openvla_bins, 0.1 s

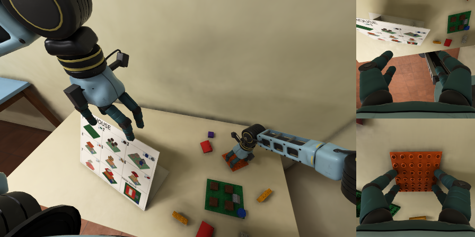R 296 207 732, 0 66 75, 92 -29 25, 72, tips 18 -44 131, 19 44 131, -19 44 131, -19 -44 131. L -143 8 333, 0 66 75, 92 30 -26, 89, tips 19 53 131, 19 -52 131, -19 -52 131, -19 52 131. Base. Head 14 49. Camera 709, 0 -66 -75

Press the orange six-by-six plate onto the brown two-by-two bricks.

128 128 128 128 128 128 116 128 130 128 128 127 128 128 130 128 128 129 128 128 128 128 128 128 128 203 128 128 128 128 128 128 128 128 128 128 128 128 128 128 128 128 128
